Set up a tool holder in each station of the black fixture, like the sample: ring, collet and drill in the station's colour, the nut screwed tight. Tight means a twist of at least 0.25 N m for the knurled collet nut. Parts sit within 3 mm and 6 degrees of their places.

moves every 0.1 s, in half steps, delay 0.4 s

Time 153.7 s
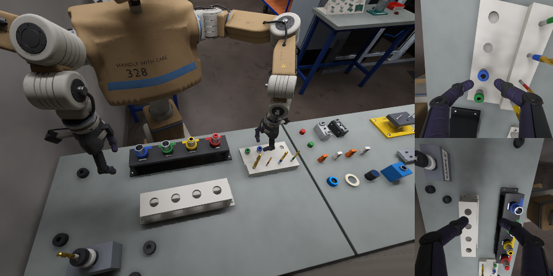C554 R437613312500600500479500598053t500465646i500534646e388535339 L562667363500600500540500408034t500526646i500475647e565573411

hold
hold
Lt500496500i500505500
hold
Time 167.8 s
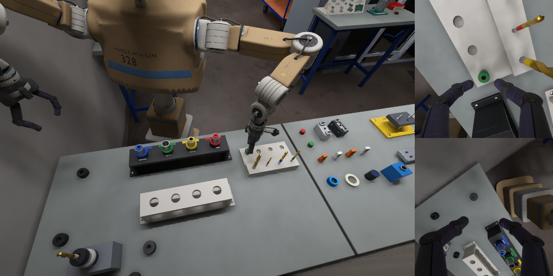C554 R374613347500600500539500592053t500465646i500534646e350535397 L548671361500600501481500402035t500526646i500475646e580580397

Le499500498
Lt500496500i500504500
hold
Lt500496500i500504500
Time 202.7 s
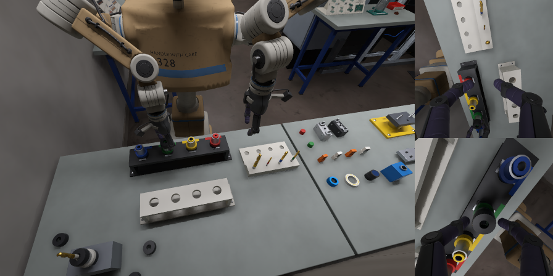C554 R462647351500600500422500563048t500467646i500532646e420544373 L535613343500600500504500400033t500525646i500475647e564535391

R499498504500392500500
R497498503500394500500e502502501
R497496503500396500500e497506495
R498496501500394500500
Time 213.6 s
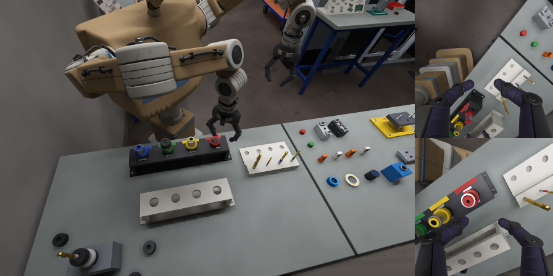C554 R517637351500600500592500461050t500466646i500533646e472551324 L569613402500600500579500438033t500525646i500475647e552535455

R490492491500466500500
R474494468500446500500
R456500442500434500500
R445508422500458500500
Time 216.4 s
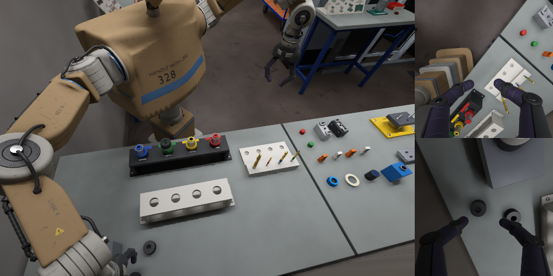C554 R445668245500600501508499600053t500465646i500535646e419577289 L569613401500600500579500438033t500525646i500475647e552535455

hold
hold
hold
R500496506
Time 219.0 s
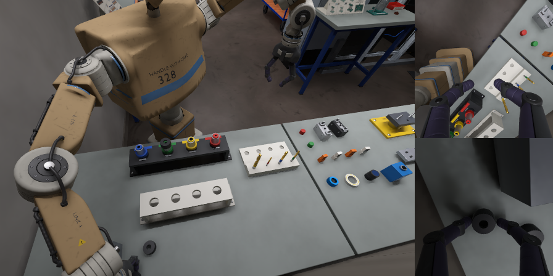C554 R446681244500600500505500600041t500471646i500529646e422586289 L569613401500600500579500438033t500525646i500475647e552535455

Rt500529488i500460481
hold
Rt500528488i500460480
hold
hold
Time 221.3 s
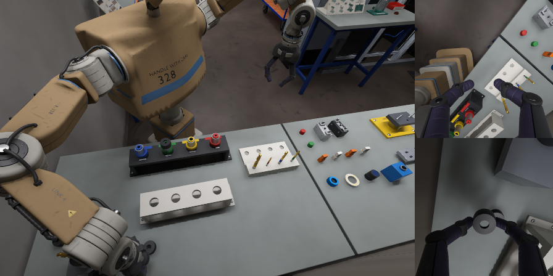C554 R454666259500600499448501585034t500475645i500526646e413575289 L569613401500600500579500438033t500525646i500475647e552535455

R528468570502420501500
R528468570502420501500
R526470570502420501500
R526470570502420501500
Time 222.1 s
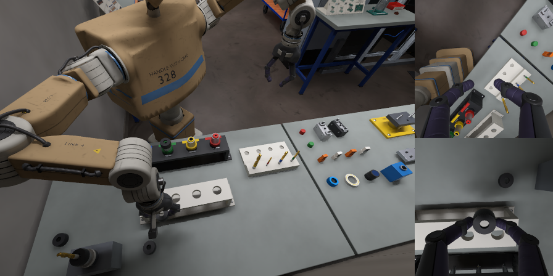C554 R468652290500600500403500474034t500475645i500526646e419565291 L569613401500600500579500438033t500525646i500475647e552535454

R521470574502420501500e541472518
R521470574502420501500e544472521
R521470579502420501500e547470524
R521470579502422501500
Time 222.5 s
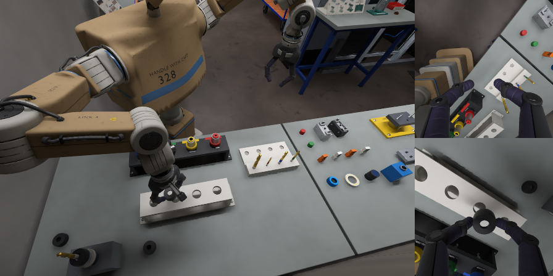C554 R473647303499600500430499428034t500475645i500526646e424558293 L569613401500600500579500438033t500525646i500475647e552535454

R518472576502428501500
R515474573500438500500
R516474577500452500500
R517472588502458501500
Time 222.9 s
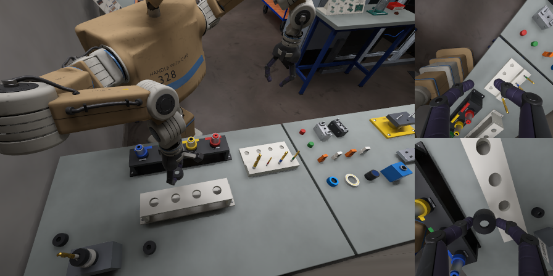C554 R478640321499600499490499400034t500475645i500526646e436550299 L569613401500600500579500438033t500525646i500475647e552535454

R517470594502448501500e552468552
R515472596502432501500e550468558
R511480578500430500500
R508490554500438500500
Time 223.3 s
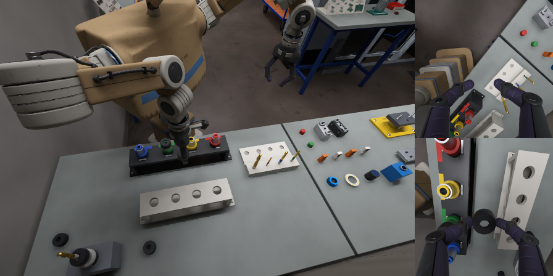C554 R482635337499600499533499406034t500475645i500526646e446544307 L569613401500600500579500438033t500525646i500475647e552535454

R503504526502458501500
R498512508502474501500
R498508499502488499500
hold
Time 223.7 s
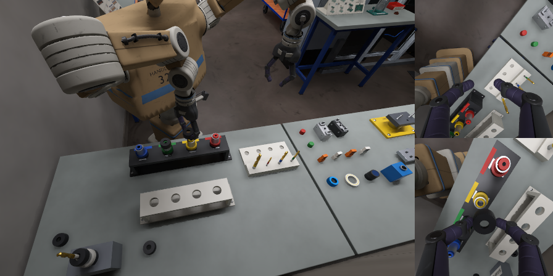C554 R486631354499600498572499431034t500475645i500526646e455539317 L569613402500600500579500438033t500525646i500475647e552535454

R496498501
hold
R498498501500500500500
R498498499500494500500
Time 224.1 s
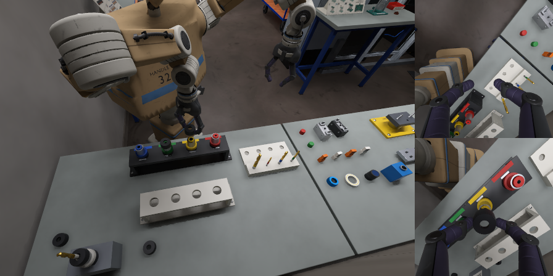C554 R486633356500600499583500444034t500475645i500526646e456540317 L569613401500600500579500438033t500525646i500475647e552535454

R498500499500490500500
R498500499502486501500
R498500501502484501500
R498500501502484501500
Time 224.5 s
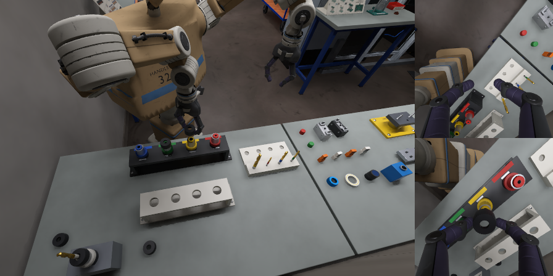C554 R486633356500600499583500445034t500475645i500526646e456540317 L569613401500600500579500438033t500525646i500475647e552535454

R498502499502484501500
R498502499502484501500
R498506499502486501500
R498520501500492500500
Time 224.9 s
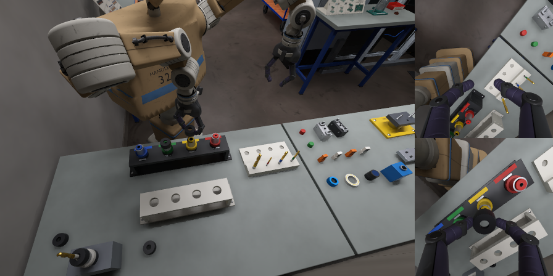C554 R486634356499600500589501454034t500475645i500526646e456541316 L569613401500600500579500438033t500525646i500475647e552535454

R498534501500496500500
R498538501
R498534501
R498530501e516518502
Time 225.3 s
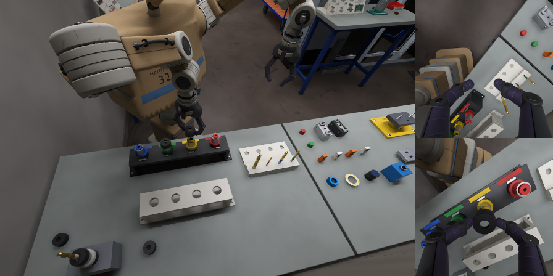C554 R486635356499600501593502463034t500475645i500526646e457542315 L569613401500600500579500438033t500525646i500475647e552535454

R498524501
R498512501
R498502501
hold
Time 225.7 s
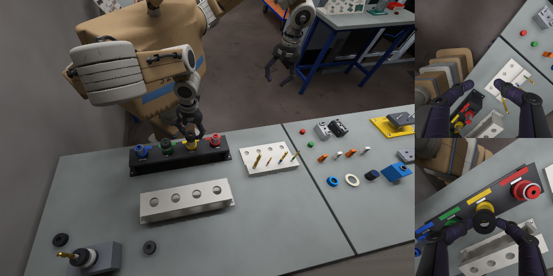C554 R486643356498600501593502464034t500475645i500526646e461547315 L569613401500600500579500438033t500525646i500475647e552535454

hold
hold
R496498501
R496500501
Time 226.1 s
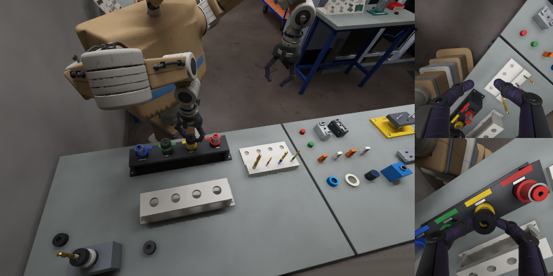C554 R486646356499600501593502464034t500475645i500526646e462549315 L569613401500600500579500438033t500525646i500475647e552535454

hold
R494500500
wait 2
R496500501498500499500t500525491i500462483
R496500501498508499500t500521493i500467486
R496500501498544499500t500519494i500470488
R496500501498582499500t500517495i500472490
R494500498500600500500t500516495i500474491
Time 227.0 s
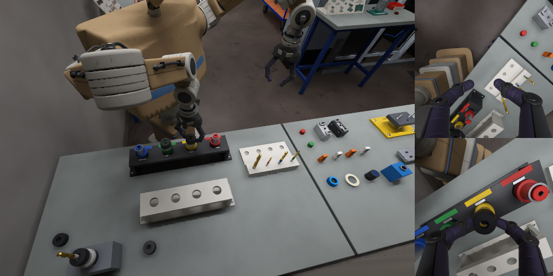C554 R486646356499600501593501464034t500475645i500526646e462549315 L569613402500600500579500438033t500525646i500475647e552535454

R494500498500606500500t500515495i500476491e501506498
R494500500499610502500t500515496i500477492
R496500501499606502500t500514496
R496500501500606500500i500478493
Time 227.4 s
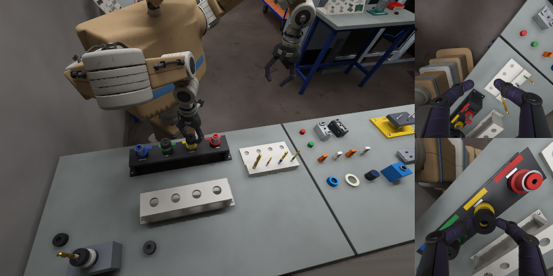C554 R486646356500600500578500438035t500475646i500526646e463549315 L569613402500600500579500438033t500525646i500475647e552535454

R496502501500608500500e501504498
R494500500498608499500
R494500500498606499500
R496502501500608500500t500513496i500479493
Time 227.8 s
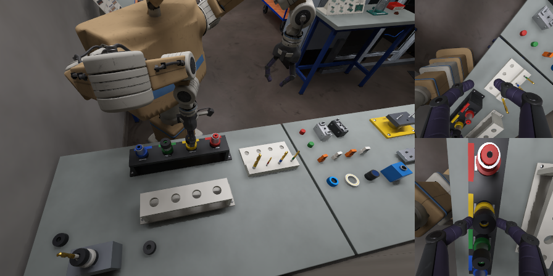C554 R486646356499600500503500400035t500474646i500526646e463551314 L569613402500600500579500438033t500525646i500475647e552535454

R496500501500608500500
R494500500500608500500e502506501
R494500500499608502500
R496500501499610502500
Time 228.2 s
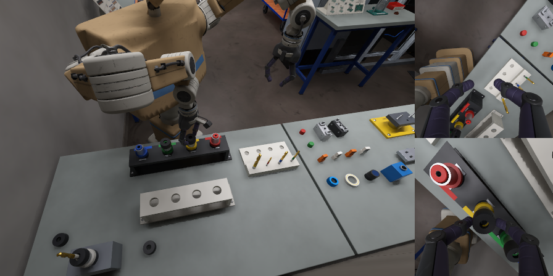C554 R486646356500600500432500427035t500474646i500526646e463551314 L569613402500600500579500438033t500525646i500475647e552535455

R496500501500606500500
R496500501500608500500e502504501
R496500501499606502500
R496500501499604502500
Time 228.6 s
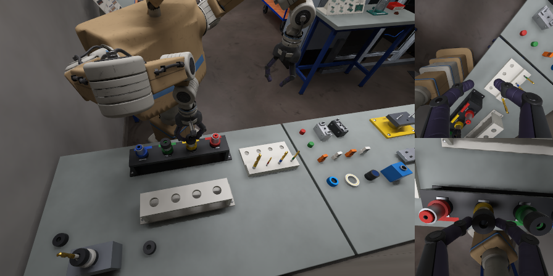C554 R486646355500600500401500488036t500473646i500525646e463552314 L569613401500600500579500438033t500525646i500475647e552535455

R496500501500606500500
R496500501500606500500
R496500501499604502500e502502501
R496500501499606502500
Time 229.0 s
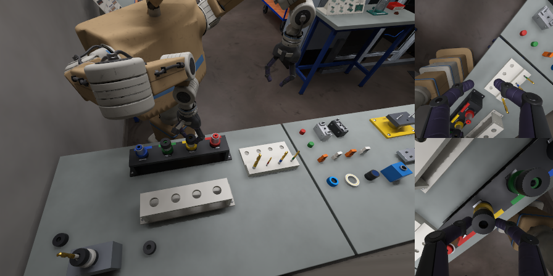C554 R486647355500600500421500562036t500473646i500525646e463552313 L569613402500600500579500438033t500525646i500475647e552535455

R496500501500606500500
R496500501500606500500
R494500500500606500500
R494500500500606500500e499504498
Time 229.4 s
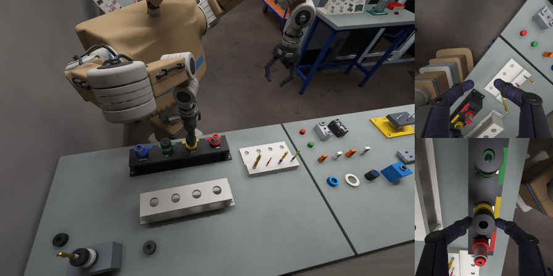C554 R486647355500600500487500599036t500473646i500525646e463553313 L569613401500600500579500438033t500525646i500475647e552535455

R496500499500604500500
R496500501500606500500
R496500501500598500500
R496500501500562500500
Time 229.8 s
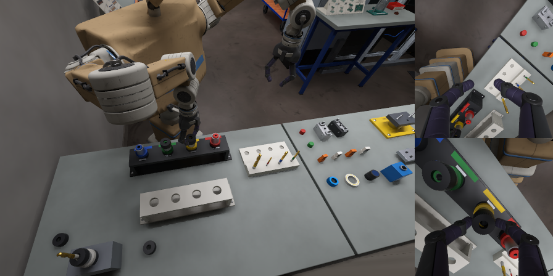C554 R486647356500600500569500573036t500473646i500525646e464554313 L569613402500600500579500438033t500525646i500475647e552535455

R496500501500524500500
hold
hold
Rt500507498i500489497
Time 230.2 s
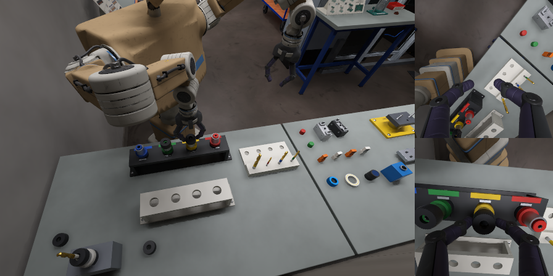C554 R486647355500600500600500509036t500474646i500526646e464555312 L569613401500600500579500438033t500525646i500475647e552535455

Rt500499500i500499500
Rt500498500i500502500
Rt500495500i500503500
Rt500495500i500503500
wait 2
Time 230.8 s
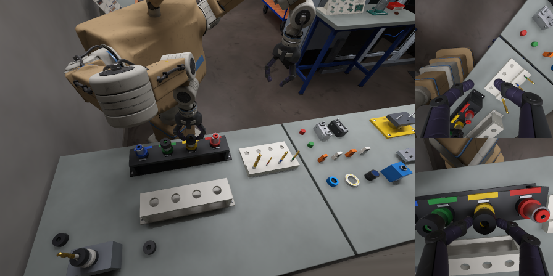C554 R486647355500600500600500505038t500474646i500528646e464556312 L569613402500600500579500438033t500525646i500475647e552535455

Rt500499500
R498498501500478500500t500499500i500501500e499494502
R498498501500436500500
R498496499500406500500
R498496499500396500500
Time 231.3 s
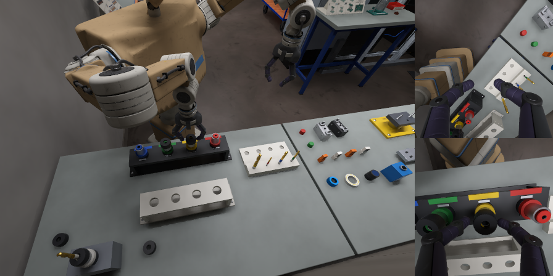C554 R486647355500600500600500505046t500468646i500531646e464556312 L569613401500600500579500438033t500525646i500475647e552535454

R498498501500394500500
R498498501500396500500e499494504
R498498501500394500500
R498498501500394500500
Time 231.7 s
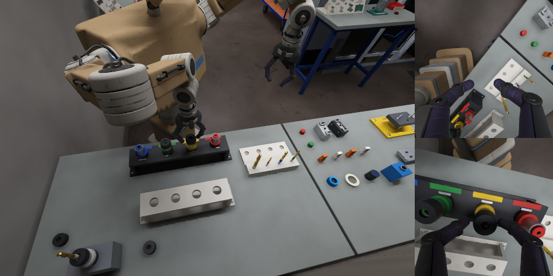C554 R486647355500600500585500553048t500468646i500532646e464555312 L569613401500600500579500438033t500525646i500475647e552535454

R498498501500394500500
R498498501500396500500e499496502
R498498501500396500500
R498498501500394500500
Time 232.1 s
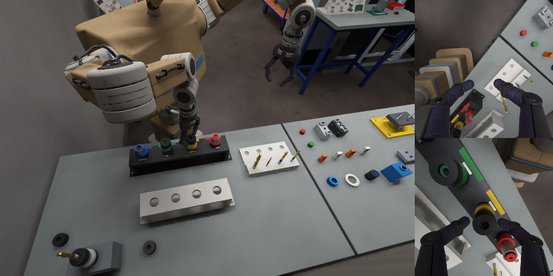C554 R486647355500600500533500594048t500468646i500532646e463554313 L569613401500600500579500438033t500525646i500475647e552535454

R498496501500394500500
R498498501500394500500e499494502
R498498499500396500500
R498498501500394500500
